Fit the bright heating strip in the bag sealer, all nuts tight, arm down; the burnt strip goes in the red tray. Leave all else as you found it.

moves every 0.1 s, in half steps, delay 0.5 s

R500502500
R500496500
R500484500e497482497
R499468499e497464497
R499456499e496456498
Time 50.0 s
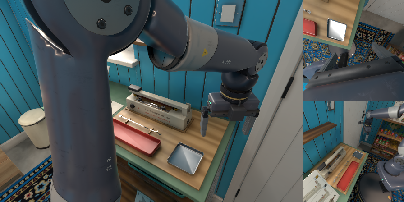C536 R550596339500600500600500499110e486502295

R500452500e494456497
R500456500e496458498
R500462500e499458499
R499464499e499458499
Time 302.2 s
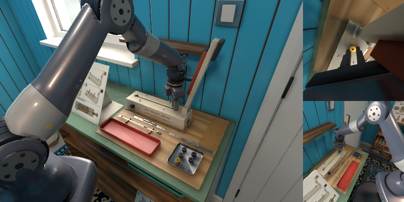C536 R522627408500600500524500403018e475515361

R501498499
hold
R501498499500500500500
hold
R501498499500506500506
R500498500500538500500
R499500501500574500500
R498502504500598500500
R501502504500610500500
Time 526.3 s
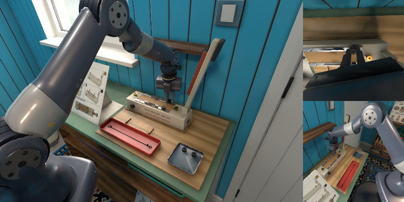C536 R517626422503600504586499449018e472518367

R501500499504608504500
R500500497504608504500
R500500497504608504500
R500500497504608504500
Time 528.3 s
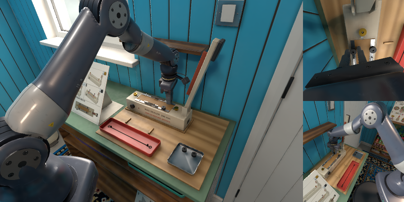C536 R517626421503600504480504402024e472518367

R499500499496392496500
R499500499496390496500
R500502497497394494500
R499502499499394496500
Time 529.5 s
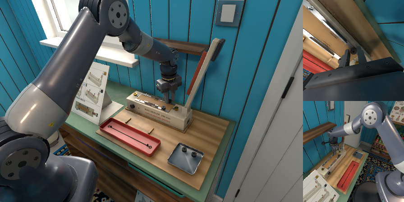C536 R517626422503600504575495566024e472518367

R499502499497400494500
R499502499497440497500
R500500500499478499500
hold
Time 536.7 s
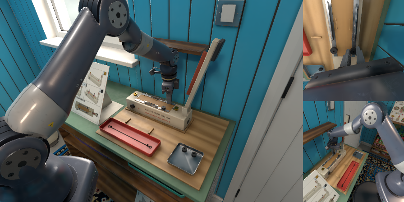C536 R517626422503600504544495590018e472518367

R500502497503608503500
R500502497503610506500
R500502497503608506500
R500502497504606504500
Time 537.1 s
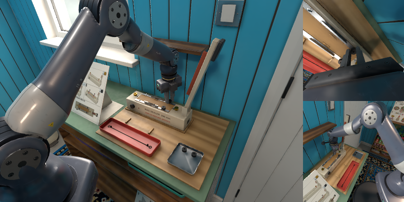C536 R517626422503600504596496528018e472518367

R500500497504608504500
R500500497503608506500
R500500497503610506500
R500500497504610504500
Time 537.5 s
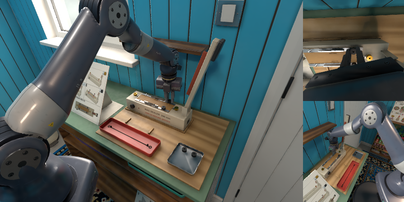C536 R517626422503600504586500449018e472518367

R500500497504610504500
R499500499504608504500
R499500499504608504500
R499500499504608504500
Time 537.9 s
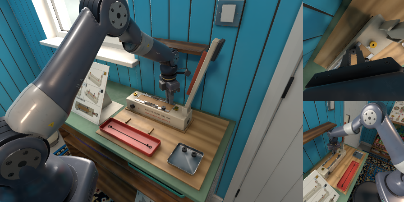C536 R517626422503600503521503402018e472518367

R500500497504600504500
R500500497503562503500
hold
hold
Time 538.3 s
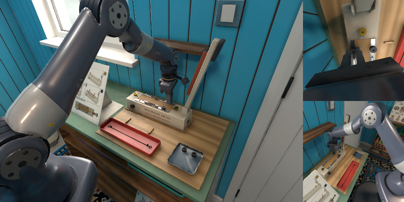C536 R517626422503600504441504419018e472518367

hold
R499500499500482497506
R499500499500460497500
R499500499499430496500
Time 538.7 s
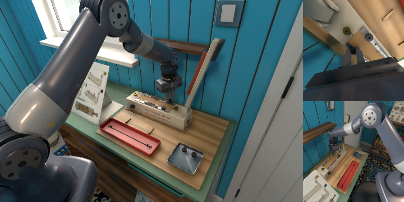C536 R517626422502600504410504456018e472518367

R500502497497404494500
R499502499496394496500
R499500499496392496500
R499500499497392497500
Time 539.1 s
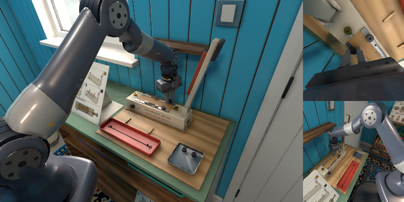C536 R517626422502600504418504443024e472518367

R499500499499392496500
R499502499497392494500
R499502499496392496500
R499502499496390496500
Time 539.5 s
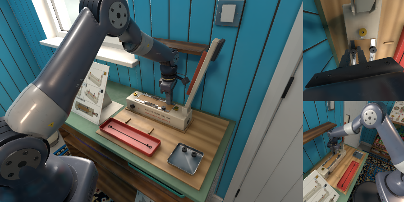C536 R517626421503600504480504402024e472518367

R500500497497392494500
R499500499497392494500
R500500500496392496500
R500502500496394496500
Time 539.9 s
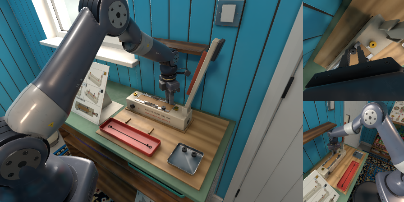C536 R517626422503600504559501419024e472518367

R499502499497392497500
R499502499497392497500
R500500497497392494500
R500500497497394494500
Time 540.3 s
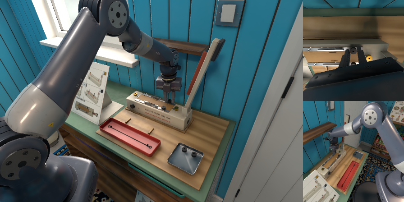C536 R517626422503600504599497489024e472518367

R499500499497392494500
R499502499497390494500
R499500499496392496500
R499500499496392496500
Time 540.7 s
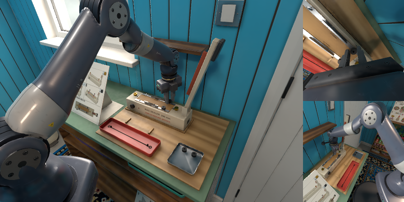C536 R517627422503600504575495566024e472518367

R499502499499398496500
R499502499499438499500
R500500497500480500500
hold
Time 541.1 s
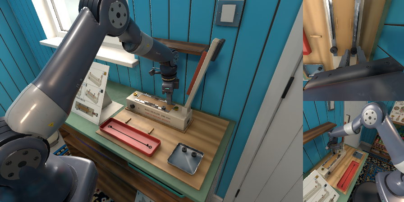C536 R517626421503600504503496600024e472518367

hold
R500502500500518500491
R500502500501540501500
R499500499503570503500
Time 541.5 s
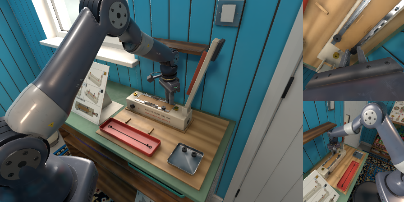C536 R517627422502600504455497589024e472518367

R499500499503596503500
R499500499503606503500
R499500499504608504500
R499500499504608504500
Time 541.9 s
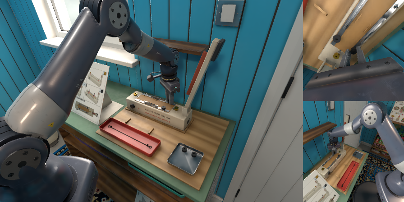C536 R517627422503600504469497595019e472518367

R499500499504608504500
R499500499504608504500
R499500499505610506500
R499500499504608504500
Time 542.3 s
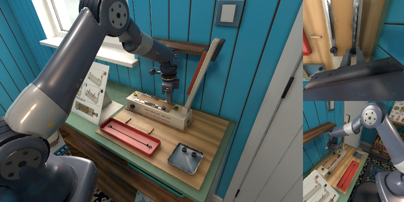C536 R517627422503600504544495590018e472518367

R499500499503608506500
R499500499503610506500
R499500499504608504500
R499500499504608504500
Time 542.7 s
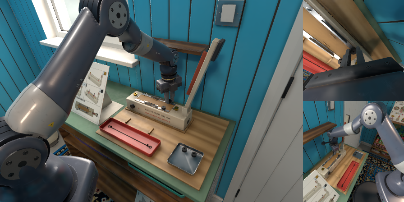C536 R517627422503600504596496528018e472518367

R499500499504608504500
R500502497504610504500
R500502497505610506500
R500502497505608506500
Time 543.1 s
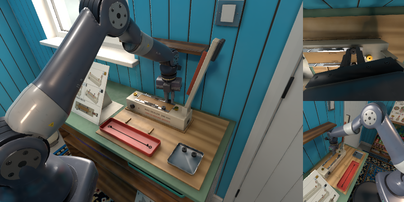C536 R517627422503600503586499449018e472518367

R500500497504608504500
R500500497504608504500
R500500497504608504500
R500500497504608504500
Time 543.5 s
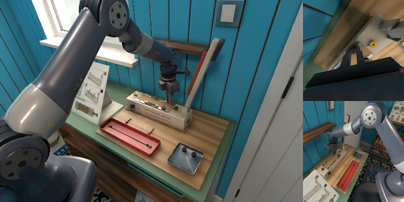C536 R517627422503600503520503402018e472518367

R500500497503602503500
R500500497501562501500
hold
hold
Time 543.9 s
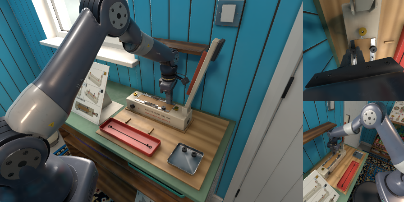C536 R517627422502600504442504419018e472518367

R500500497501500499500
hold
hold
R500500497499482499506
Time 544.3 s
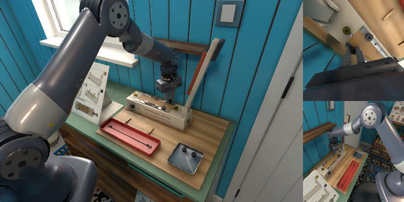C536 R517627422502600504410504456018e472518367

R500500497499458499500
R500500497499428496500
R499502499499406496500
R499502499497396494500
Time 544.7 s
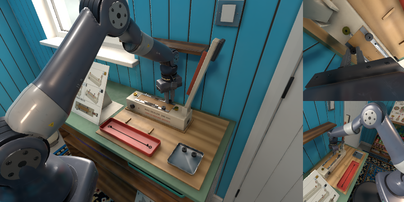C536 R517627422502600504410504456018e472518367

R499502499497392494500
R499500499496390496500
R499500499496392496500
R499502499496392496500
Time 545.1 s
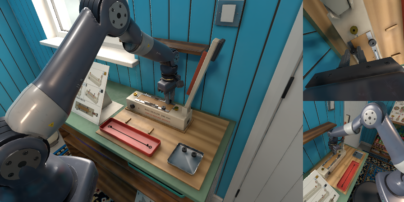C536 R517627422502600504443505418024e472518367

R499502499497392497500
R499500499497390497500
R500500497497392494500
R499500499497392494500
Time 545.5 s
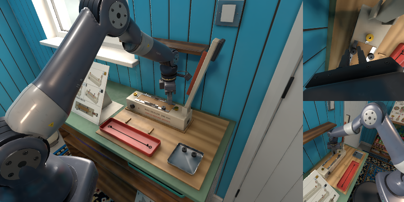C536 R517627422503600504522503402024e472518367

R499502499497392494500
R499502499497394494500
R499500499496392496500
R500500500496390496500
